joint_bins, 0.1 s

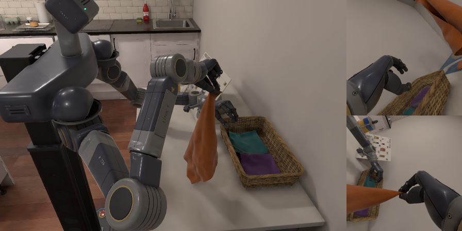R joints 55 92 -46 112 90 -66 -21, 473 -106 1264, 66 11 -74, 21 92 32, 0, tips 15 38 126, 24 48 125, 8 49 127, -10 43 56, -22 42 51. L joints 46 41 -66 76 133 -38 -91, 607 62 1012, 50 -71 -50, -29 41 -86, 35, tips 15 -22 124, 24 -72 125, 6 -72 125, -10 -40 66, -21 -39 59. Torso joints 590. Base. Camera 291 -755 1604, 7 83 -55, 100 -8 0

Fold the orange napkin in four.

124 134 128 123 125 128 129 0 128 128 128 128 128 128 128 128 128 128 128 128 128 128 128 128 128 128 128 128 128 128 93 128 128 128 128 128 128 128 128 128 128 128 128 128 128 128 128 128 128 128
